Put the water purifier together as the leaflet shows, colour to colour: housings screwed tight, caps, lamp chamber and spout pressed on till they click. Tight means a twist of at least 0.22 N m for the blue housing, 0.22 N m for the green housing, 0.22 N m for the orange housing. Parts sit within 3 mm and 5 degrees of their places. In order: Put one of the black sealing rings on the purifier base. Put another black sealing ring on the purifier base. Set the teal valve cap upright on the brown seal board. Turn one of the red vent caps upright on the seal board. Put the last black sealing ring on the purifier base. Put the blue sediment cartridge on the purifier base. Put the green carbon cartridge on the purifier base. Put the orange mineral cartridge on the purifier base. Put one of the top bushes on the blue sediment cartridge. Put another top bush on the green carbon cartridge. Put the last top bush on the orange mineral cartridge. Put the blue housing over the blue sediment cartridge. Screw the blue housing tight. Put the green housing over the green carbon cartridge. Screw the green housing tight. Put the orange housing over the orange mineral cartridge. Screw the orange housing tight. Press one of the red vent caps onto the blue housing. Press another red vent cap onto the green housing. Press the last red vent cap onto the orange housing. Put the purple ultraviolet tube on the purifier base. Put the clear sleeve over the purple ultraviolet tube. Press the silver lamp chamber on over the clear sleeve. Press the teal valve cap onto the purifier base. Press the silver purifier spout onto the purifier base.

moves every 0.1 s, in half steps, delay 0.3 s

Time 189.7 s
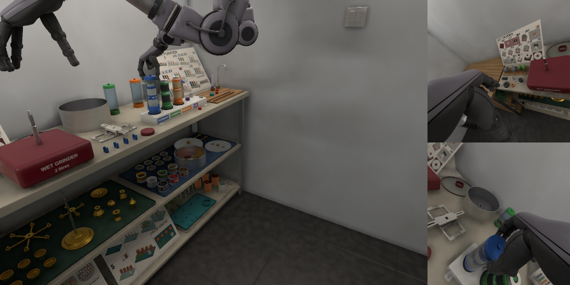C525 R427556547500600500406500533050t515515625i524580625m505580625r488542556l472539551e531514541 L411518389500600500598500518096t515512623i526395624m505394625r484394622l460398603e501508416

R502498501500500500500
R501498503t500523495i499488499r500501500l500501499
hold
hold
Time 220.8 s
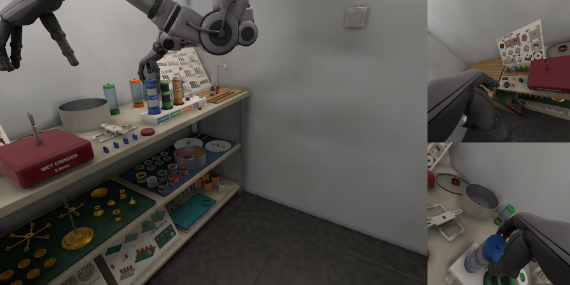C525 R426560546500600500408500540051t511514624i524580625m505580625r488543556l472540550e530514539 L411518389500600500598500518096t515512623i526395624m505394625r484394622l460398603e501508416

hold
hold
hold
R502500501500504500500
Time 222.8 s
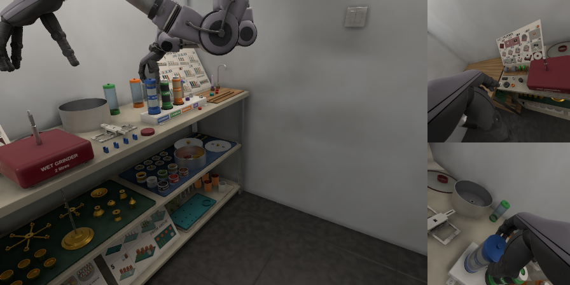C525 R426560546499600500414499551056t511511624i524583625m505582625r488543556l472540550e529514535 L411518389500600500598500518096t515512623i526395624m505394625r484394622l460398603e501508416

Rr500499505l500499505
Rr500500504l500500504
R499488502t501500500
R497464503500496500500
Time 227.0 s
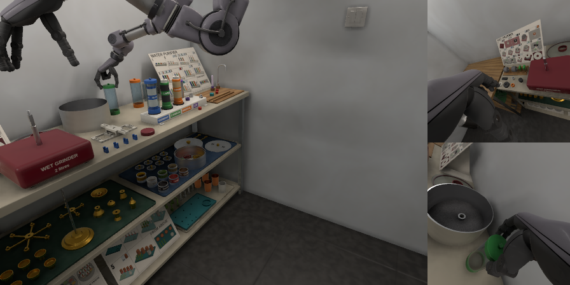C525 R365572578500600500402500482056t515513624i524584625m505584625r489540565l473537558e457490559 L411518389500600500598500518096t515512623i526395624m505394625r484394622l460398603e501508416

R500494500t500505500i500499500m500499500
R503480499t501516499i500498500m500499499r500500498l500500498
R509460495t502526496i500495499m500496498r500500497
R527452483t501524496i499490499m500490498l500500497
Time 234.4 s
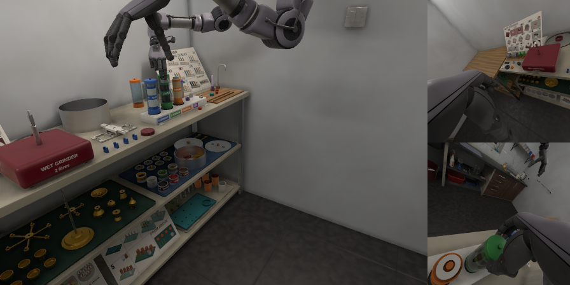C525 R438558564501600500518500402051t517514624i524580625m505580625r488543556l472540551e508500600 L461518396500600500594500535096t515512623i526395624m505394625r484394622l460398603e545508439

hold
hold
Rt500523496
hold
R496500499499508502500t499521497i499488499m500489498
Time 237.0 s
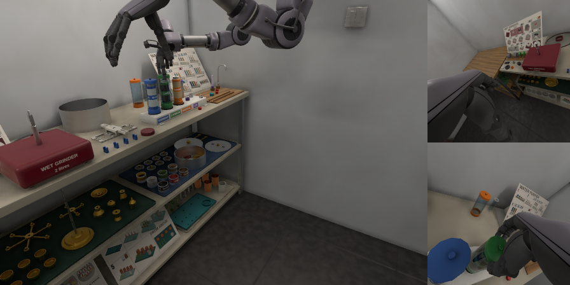C525 R437558564500600500478500598051t513513624i523579625m505580625r488543556l472540551e526515555 L461518396500600500594500535096t515512623i526395624m505394625r484394622l460398603e545508439

Rt500499500i500501500m500500499
R501502498500500500500t500499500m500501500
R502502497499476502500i500501500m500501500
R501502498499434502500t500499500i500501500m500501500
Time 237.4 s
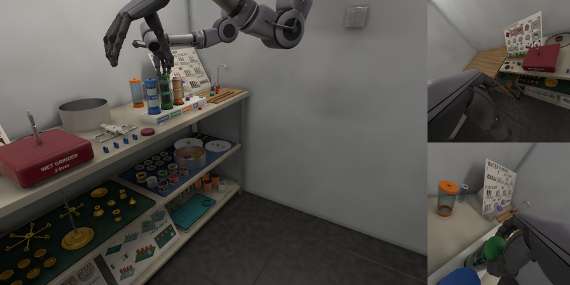C525 R437558564501600501525499597053t513512624i523580625m505581625r488543556l472540551e511511551 L461518396500600500594500535096t515512623i526395624m505394625r484394622l460398603e545508439

R503502499500402500500t500496500i500505500m500505500
R500500500500392500500t501493500i501509500m500509500r500498504l500499504
R500500500500390500500t501493500m500507500r500497506l501497505
R500500500499388502500r500497507l501498506
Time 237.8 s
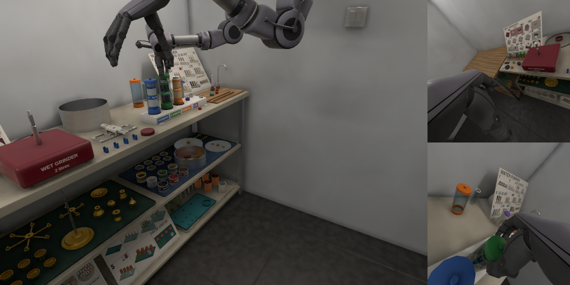C525 R437559564501600500495500600056t514511624i524582625m505582625r488543556l472540551e517513552 L461518396500600500594500535096t515512623i526395624m505394625r484394622l460398603e545508439

R502500501499390502500i500501500r500499506l500499505
R499498502499390502500
R499498502499390502500l500500502
R500498500498390503500r500500501
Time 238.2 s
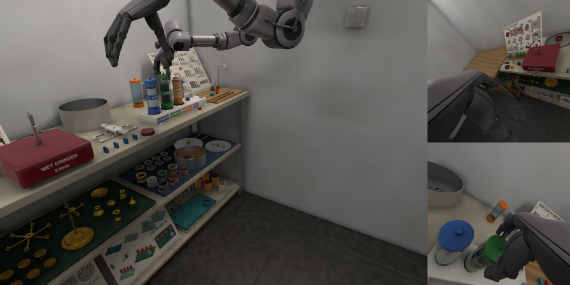C525 R438559563501600501426501567072t514503625i524590625m505590625r489540563l473537556e534516561 L461518396500600500594500535096t515512623i526395624m505394625r484394622l460398603e545508439

R500498500496388502500
R500498500497388501500
R497496501497388501500
R498496499497390501500
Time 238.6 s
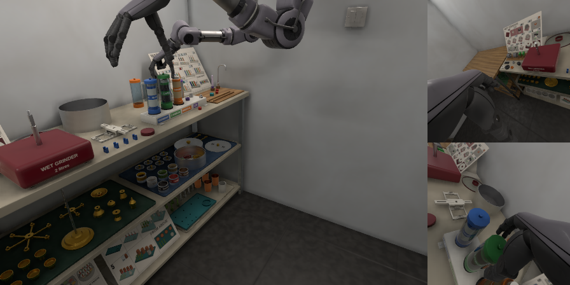C525 R438559564500600502400500495072t514503624i524590625m505590625r489540565l473538559e541513582 L461518396500600500594500535096t515512623i526395624m505394625r484394622l460398603e545508439

R498496499498388499500
R499498502497388498500
R498496499497406498500t501503500i500497500m500496500
R498496499496432499500t501507500i499493500m500493500
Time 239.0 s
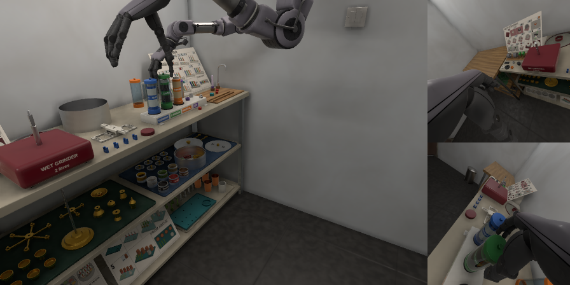C525 R438559564499600502434501425072t514503624i524590625m505590625r489540566l473538559e532503604 L461518396500600500594500535096t515512623i526395624m505394625r484394622l460398603e545508439

R499498497497460498500t500510500i499490500m500490500
R500498500498484499500t500511500i499489500m500490500
Rt500511500i499489500m500490500
Rt500498500i500501500m500495500
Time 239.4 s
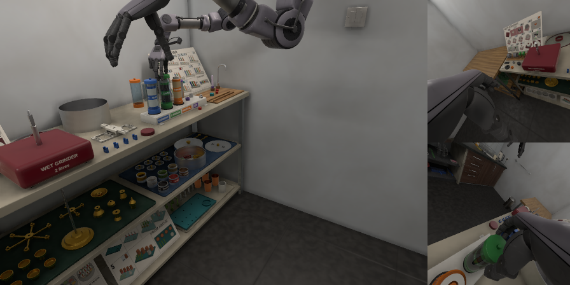C525 R437559563499600500488500401063t515507624i524585625m505585625r489540566l473538559e517499606 L461518396500600500594500535096t515512623i526395624m505394625r484394622l460398603e545508439

Rt500504500i500498500m500499500
Rt501510499i500496499m500497499r500501498l500500498
Rt501516498i499493499m500495498r500500497
R501500503m500494498l500500497
R501500503t501515498i499491499m500492498r500500497
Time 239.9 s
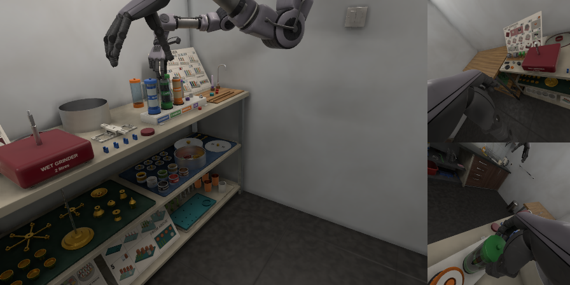C525 R437558563499600499491499400054t515511625i524580626m505579626r489540566l473538559e515499605 L461518396500600500594500535096t515512623i526395624m505394625r484394622l460398603e545508439

Rm500491498r500500497l500500498
Ri499490499l500500498
Rr500500497l500500498
R499500502501502498500
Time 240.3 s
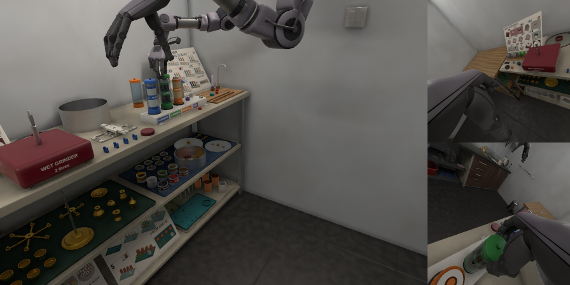C525 R437559564499600499491499400051t515513624i524580625m505579625r489540562l473538556e515499605 L461518396500600500594500535096t515512623i526395624m505394625r484394622l460398603e545508439

R499500502501516498500r500501497l500501498
R501500503500534500500
R501502503502566501500
R501502503502594501500r500501499l500501499
R502502501502606501500
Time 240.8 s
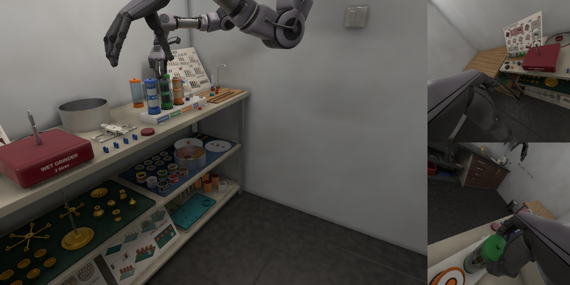C525 R437559564500600500487500401051t515513624i523580625m505579625r489540558l473538554e515499606 L461518396500600500594500535096t515512623i526395624m505394625r484394622l460398603e545508439

R502502501499610502500
R500502500501610503500r500501499l500501499
R500502500502610501500
R500502500502610501500
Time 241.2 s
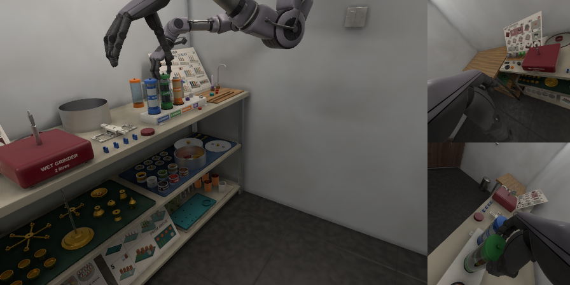C525 R437559564500600500434500425051t515513624i523580625m505579625r488542556l472539552e529501606 L461518396500600500594500535096t515512623i526395624m505394625r484394622l460398603e545508439

R500502500502612501500
R501502498503612499500
R501502498503610499500
R499502497503610499500
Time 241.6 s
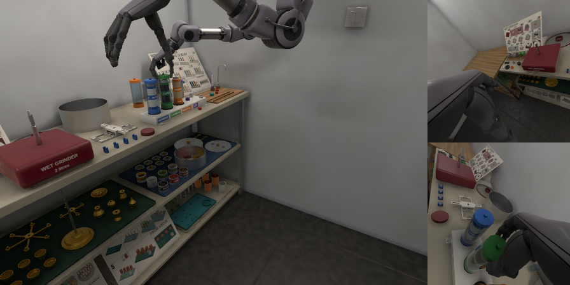C525 R437559564500600500400500493051t515512624i523579625m505578625r488543556l472540551e540511587 L461518396500600500594500535096t515512623i526395624m505394625r484394622l460398603e545508439

R499502497503612499500
R498502499501610498500
R498502499501612498500
R498502499501612498500t504516498i499493499m500494499
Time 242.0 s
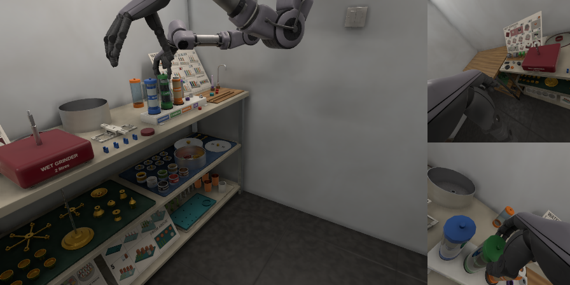C525 R438559564500600500426500567051t514512624i523579625m505577625r488543556l472540551e536515564 L461518396500600500594500535096t515512623i526395624m505394625r484394622l460398603e545508439

R499500497501604498500t503512499i500495499m500495499
R497500498501572498500t501504500i500498500m500498500
Rt500499500i500500501m500499500
R498500499500494500500i500501500m500500499
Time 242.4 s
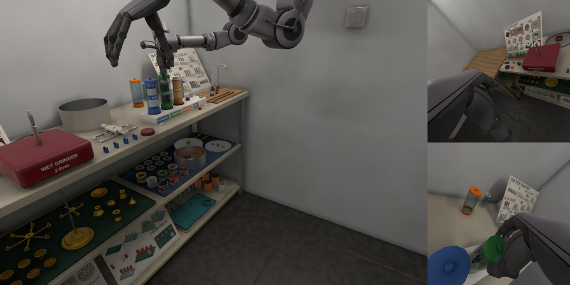C525 R438559564500600500495500600051t513511624i523578625m505577625r488543556l472540551e520513553 L461518396500600500594500535096t515512623i526395624m505394625r484394622l460398603e545508439

R498500499500468500500t501499500m500501500
R498502499500436500500t501499500i500501500
R498502499498408499500t500497500i500503500m500503500
R501502498500396500500t500494500i501507500m500508500r500499503l500499502
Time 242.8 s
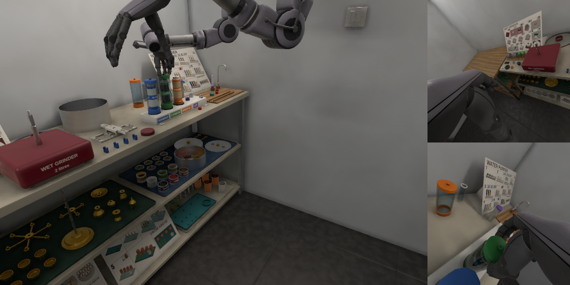C525 R438559564501600500523499597054t513510624i523580626m505579625r488543556l472540551e512511552 L461518396500600500594500535096t515512623i526395624m505394625r484394622l460398603e545508439

R500500500499394502500t501493500i501509500m500511500r500498506l501498505
R502500501499394502500t501496500m500508500r500498508l501498506
R502500501499392502500m500503500l500499505
R502500501499394502500t501500500r500500504l500500504
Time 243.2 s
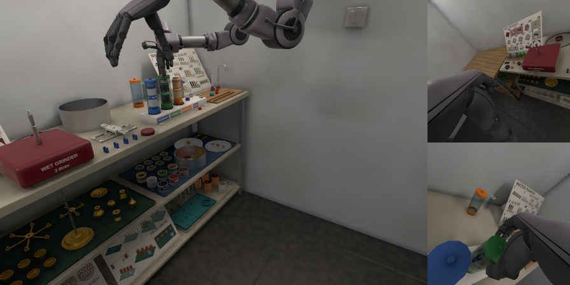C525 R437559564501600500466500594061t513507624i524583625m505583625r488542556l472540551e526515555 L461518396500600500594500535096t515512623i526395624m505394625r484394622l460398603e545508439

R500498500499396502500
R500498500499394502500r500500502
R500500500497394501500
R500500500498394499500
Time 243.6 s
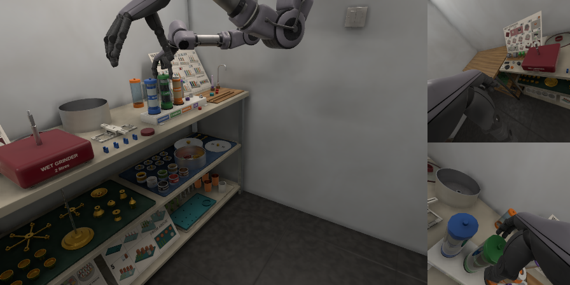C525 R438559564501600501411500545072t514503624i524590626m505590625r489540564l473538558e539515570 L461518396500600500594500535096t515512623i526395624m505394625r484394622l460398603e545508439

R499498502498392499500
R500498500497394498500
R500498500497394498500
R500498500497394498500
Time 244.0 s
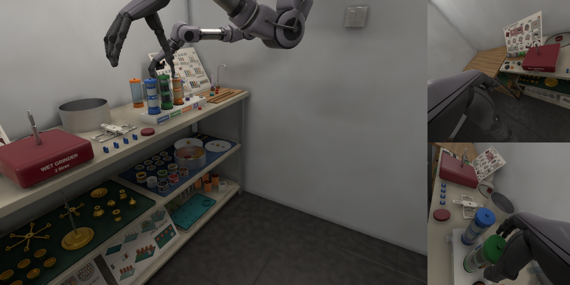C525 R438559564500600502404500471072t515503624i524590625m505590625r489540566l473538559e539509593 L461518396500600500594500535096t515512623i526395624m505394625r484394622l460398603e545508439

R497498501497398498500t500503500i500499500m500498500
R498496499496420499500t500507500i500495500m500495500
R501496498497446498500t500510500i499492500m500492500
R503500499498474496500t500511500i499490500m500490500
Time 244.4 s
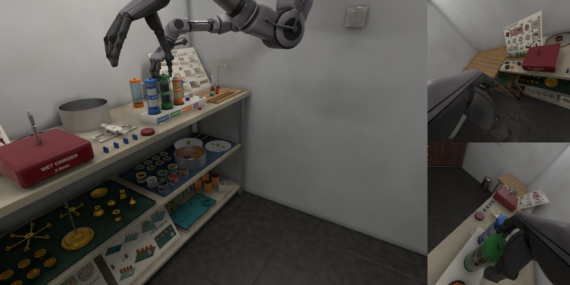C525 R438559564499600502451501413072t515503624i524590626m505590625r489540566l473538559e525500607 L461518396500600500594500535096t515512623i526395624m505394625r484394622l460398603e545508439

R500500500t500511500i499489500m500489500
R500500500500498500500t500500501i500500499m500501500
Rt500506500i500499500m500500499r500500499l500500499
Rt500512499i500496500m500497499r500500497l500500497
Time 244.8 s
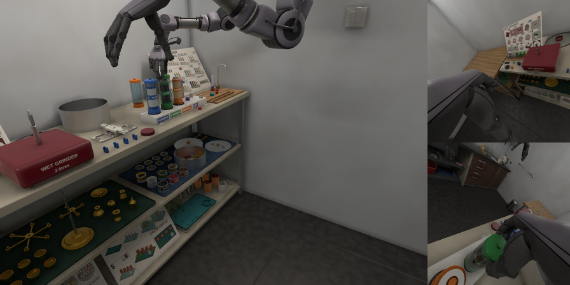C525 R438559564499600500491500400055t515512624i524583626m505582625r489540566l473538559e515499605 L461518396500600500594500535096t515512623i526395624m505394625r484394622l460398603e545508439

R500500500500504500500t500514498i500494500m500494499
R500500500500516500500i500493499r500500497
R500500500500534500500t501515498i499491499m500492499r500500497l500500498
R498502499500566500500l500500498
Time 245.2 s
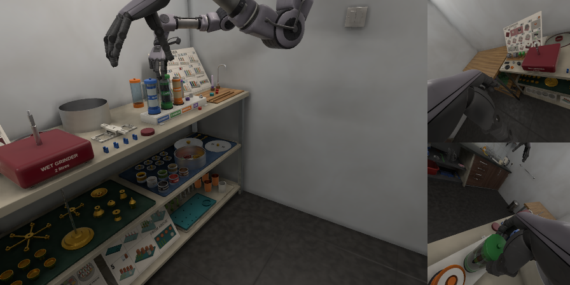C525 R438559564499600500492500400053t515514625i524582626m505581625r489540565l473538558e515499605 L461518396500600500594500535096t515512623i526395624m505394625r484394622l460398603e545508439

R498502499500594500500r500500497l500500498
R500502500500608500500l500501498
R500502500499610502500r500501497l500501498
R498502499501610503500
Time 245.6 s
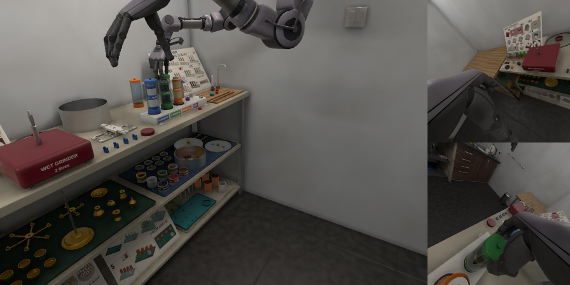C525 R438559564500600500467500406051t515514624i524581625m505580625r489540561l473538555e520499608 L461518396500600500594500535096t515512623i526395624m505394625r484394622l460398603e545508439

R498502499502608501500m500494499r500501498l500501498
R498502499502610501500
R498502499502612501500r500501498
R498502499503610499500
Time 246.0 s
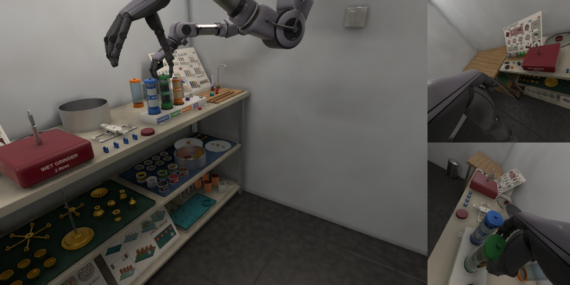C525 R438559564500600500410500456051t515514624i524581625m505580625r488541558l473539553e537506599 L461518396500600500594500535096t515512623i526395624m505394625r484394622l460398603e545508439

R498502499503610499500
R498502499503610499500
R497502501503608499500
R497502501504612498500
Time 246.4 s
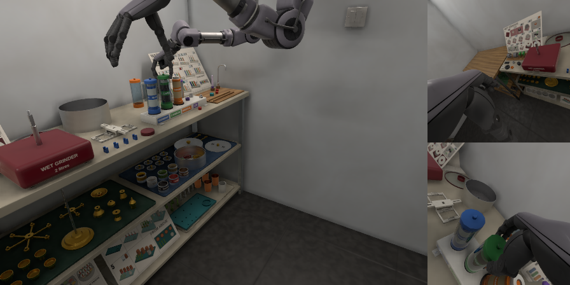C525 R438559564500600499406500533051t514513624i523580625m505579625r488542556l472540551e541514575 L461518396500600500594500535096t515512623i526395624m505394625r484394622l460398603e545508439

R497502501502612497500
R497502501501610498500t504517498i500494500r500501500l500501499
R497500501501602498500t504512499i500496500m500496500
R497500501502568497500t501504500i500499500m500499500r500500501l500499500
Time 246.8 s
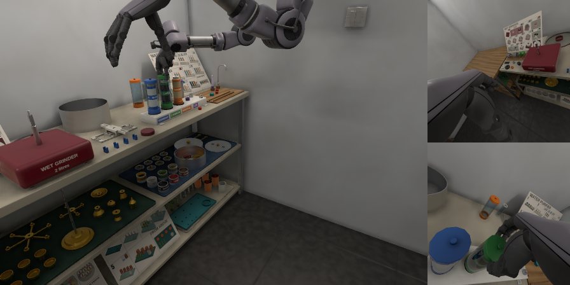C525 R438559564500600500458500591051t513513624i523579625m505579625r488542555l472540551e529515557 L461518396500600500594500535096t515512623i526395624m505394625r484394622l460398603e545508439

Rt500499500i500500499m500500499r500499500l500499501
R499500502501494498500i500501500m500500499
R499500502500468500500t501499500m500501500
R500502500498436499500i500501500
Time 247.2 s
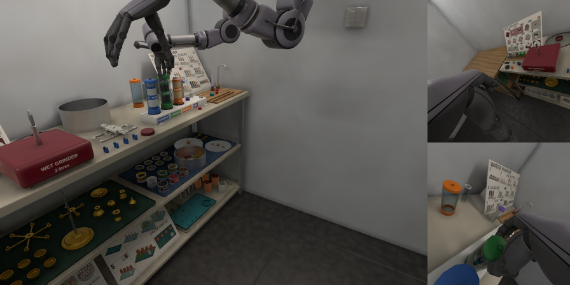C525 R438559564500600500524500597052t513513624i523580625m505580625r488543556l472540551e512511552 L461518396500600500594500535096t515512623i526395624m505394625r484394622l460398603e545508439

R501502498498410499500t500498500i500503500m500503500
R503502499500396500500t500494500i501506500m500506500r500499503l500499502
R503500499500394500500t501491500i501508500m500508500r500499505l500499504
R502500501500394500500t502494500r500500507l500498505
